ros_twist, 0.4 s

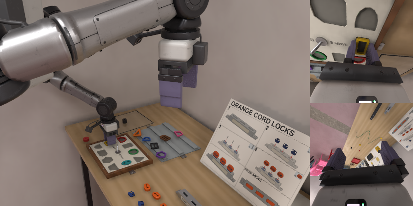R 599 -109 558, 0 0 -100, 0 100 0, 94. L 93 445 32, 0 0 -100, -76 64 -1, 29. Base. Camera 757 -636 778, -34 85 -41, 93 36 -2

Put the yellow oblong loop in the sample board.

right_twist: {linear: {x: 0.000, y: 0.000, z: 0.000}, angular: {x: 0.00, y: 0.00, z: 0.00}}
right_gripper: {position: 0.094}
left_twist: {linear: {x: 0.000, y: 0.001, z: -0.006}, angular: {x: 0.00, y: 0.00, z: 0.00}}
left_gripper: {position: 0.044}
cmd_vel: {linear: {x: 0.000, y: 0.000}, angular: {z: 0.000}}
